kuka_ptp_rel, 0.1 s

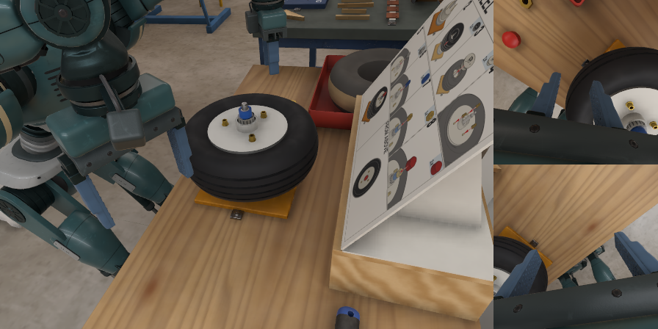R joints 132 52 -115 91 -66 99 -115, 460 -311 255, 1 0 -100, -50 -87 -1, 97. L joints 112 34 -97 89 -72 95 82, 489 149 196, 0 0 -100, 46 -89 1, 40. Torso joints 260. Base. Camera 685 -541 529, -29 70 -65, 95 30 -10

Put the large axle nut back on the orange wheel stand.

R: PTP_REL {A1 0.04, A2 0.02, A3 0.01, A4 0.06, A5 0.01, A6 0.01, A7 0.04}
L: PTP_REL {A1 -0.44, A2 3.40, A3 -0.63, A4 1.02, A5 -1.15, A6 -0.47, A7 0.53}
